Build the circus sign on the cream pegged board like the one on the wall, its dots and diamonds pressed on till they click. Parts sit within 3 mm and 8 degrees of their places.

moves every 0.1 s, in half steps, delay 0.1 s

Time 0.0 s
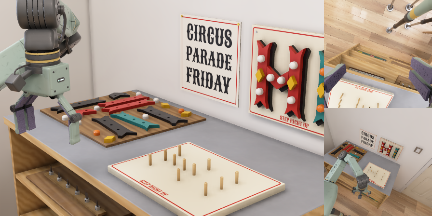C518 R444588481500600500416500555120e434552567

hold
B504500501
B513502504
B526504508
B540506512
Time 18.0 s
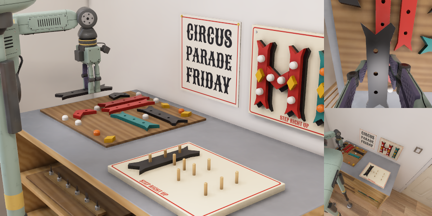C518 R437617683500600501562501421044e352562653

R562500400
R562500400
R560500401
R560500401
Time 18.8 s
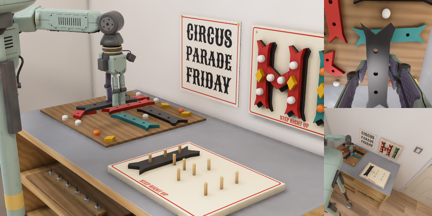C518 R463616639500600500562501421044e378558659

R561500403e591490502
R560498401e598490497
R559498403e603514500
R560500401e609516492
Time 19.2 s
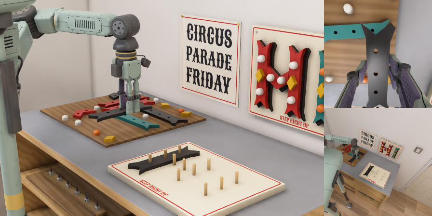C518 R476616619500600501561501421044e398557659

R561502403e606502480
R562500400
R560498401
R560500399
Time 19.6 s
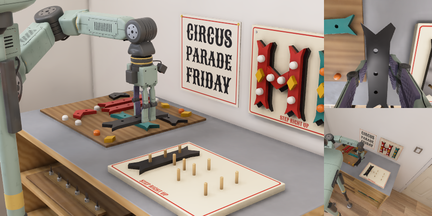C518 R488616598500600501561501421044e420556653

R560500401e602514454
R561498403e604532452
R560500401
R560500401
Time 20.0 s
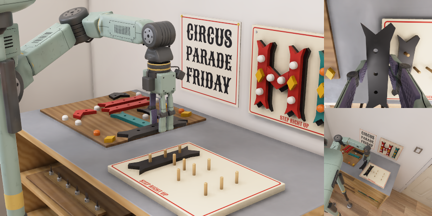C518 R501616578500600500561501421044e442559642

R558500401500502498500
R560500401
R560502401
R561506403
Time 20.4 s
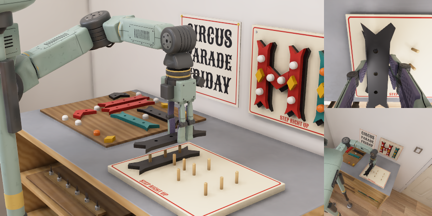C518 R513617558500600501560501420044e458559625

R556510410
R542514434
R525518461
R513512485
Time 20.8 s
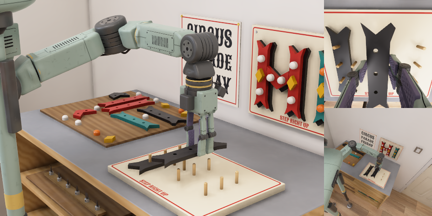C518 R522618542500600501560501420044e466560613

hold
hold
hold
R500508500
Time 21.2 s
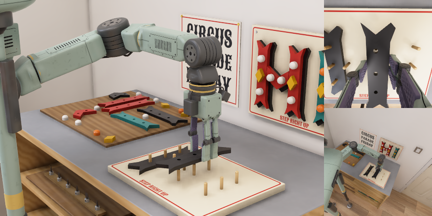C518 R524620540500600500560500420044e467561611

R500516498
R500520498
R500520500
R500528500
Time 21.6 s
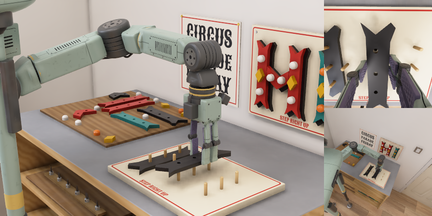C518 R524623540500600500560500420044e467562611

R500536500
R502538500
R502530500
R502518500
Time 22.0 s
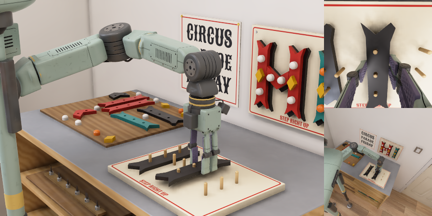C518 R524630540500600500560500420044e468566611

hold
hold
hold
R502500500500500500510
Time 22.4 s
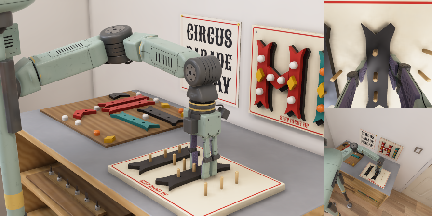C518 R524631540500600500560500420044e468566611

R502500500500500500509
R500500500
hold
R500490500
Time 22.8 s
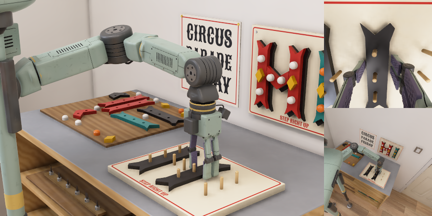C518 R524631540500600500560500420053e469566611

R500472500
R499454502
R499442506
R494444526500504500500e484484520
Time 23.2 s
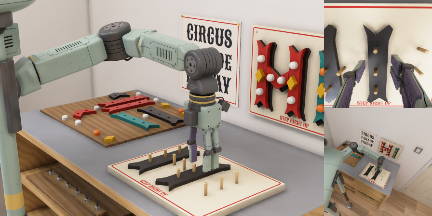C518 R524623541500600500560500420053e467562611

R488456561500510500500e472488546
R483472589500518500500
R481484599500530500500
R481494597500538502500
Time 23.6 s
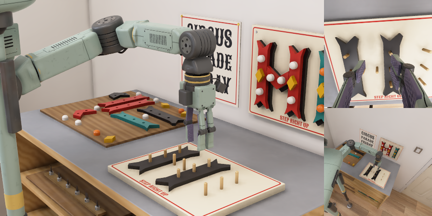C518 R521617556501600500549499413053e460561623

R482498595500540502500
R482500593500540502500
R480500595500540500500
R480500595500540500500
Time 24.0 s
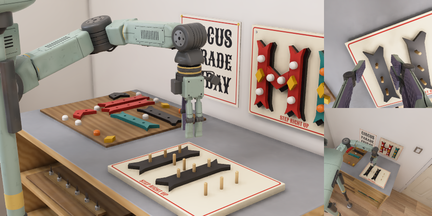C518 R517616575500600500523500403053e450563636

R481500597500540500500
R482500595500540502500
R482502595502540501500
R482500595502540500500
